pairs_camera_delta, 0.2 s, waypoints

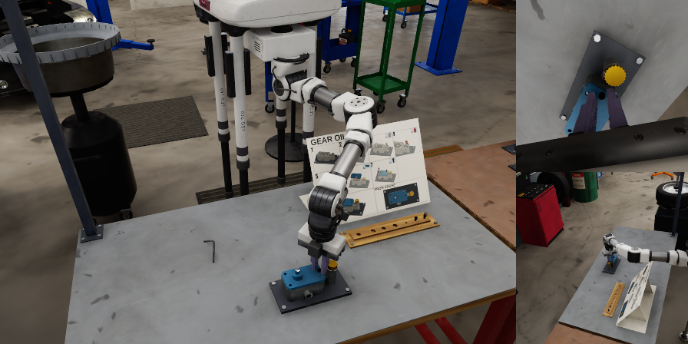R 165 255 1039, 4 83 56, 83 29 -48, 16. Base. Camera 872, -3 -83 -55

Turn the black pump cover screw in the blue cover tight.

rotation rx=-1.1 ry=-26.4 rz=-17.7 | base forward=+0 left=+0 turn_left=+0.0
